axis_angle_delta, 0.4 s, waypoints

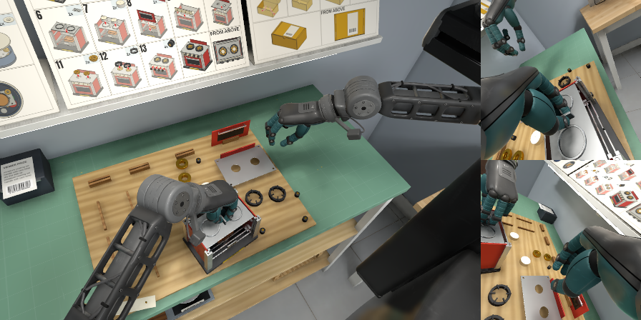R 471 -192 212, 18 20 -96, 62 74 27, 15, tips 15 32 125, 24 62 125, 7 62 125, -10 40 66. L 391 20 138, -2 -9 -100, -15 98 -9, 0, tips 15 -37 124, 23 -51 125, 6 -53 125, -11 -43 56. Base. Camera 113 222 798, 48 -39 -79, -55 -83 9

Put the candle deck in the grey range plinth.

right position: 0.0 0.0 0.0; rotation: 0.06 0.74 -0.67 0.8; gripper: 1.5; thumb: 0.0 0.0 0.0; index: 0.0 0.0 0.0; middle: 0.0 0.0 0.0; ring: 0.0 0.0 0.0
left position: 0.0 -0.1 -0.2; rotation: -0.99 -0.13 0.01 0.5; thumb: 0.3 -1.3 -0.4; index: -0.2 0.9 -0.4; middle: 0.0 0.5 -0.3; ring: 0.0 0.0 0.0
base: -0.1 0.0 0.0
